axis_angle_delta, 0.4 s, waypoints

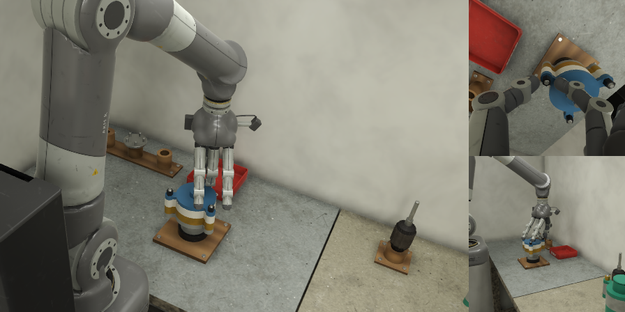R 459 -57 151, 0 0 -100, -87 -50 0, 22, tips 0 -23 176, 30 125 157, 0 21 178, -30 125 157. Camera -376 -415 853, 77 28 -58, 41 -90 11

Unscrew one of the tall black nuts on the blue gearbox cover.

position: 0.0 0.0 0.0; gripper: 0.0; thumb: 0.0 1.3 -0.1; index: 0.0 0.2 -0.2; middle: 0.0 -1.3 0.0; ring: 0.0 0.2 -0.2
